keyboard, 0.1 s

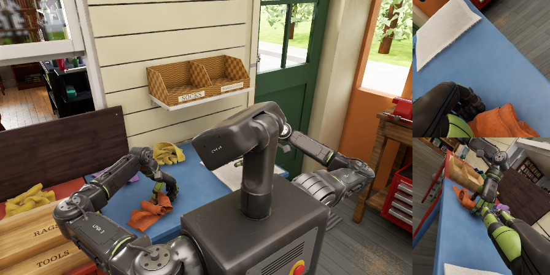R 134 645 934, -31 95 -7, -94 -32 -15, 30, tips 55 104 74, 27 143 96, 4 153 102, -18 145 98, -40 123 86. L -175 710 847, -17 98 -11, -80 -21 -57, 52, tips 15 -13 124, 21 -80 125, 4 -80 125, -13 -81 122, -27 -83 109. Base. Camera 1536, -1 46 89, 100 2 0

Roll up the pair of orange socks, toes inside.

L> x7 thumb 0 -4 0 index 0 4 0 middle 0 5 0 ring 0 4 0 little 0 4 0
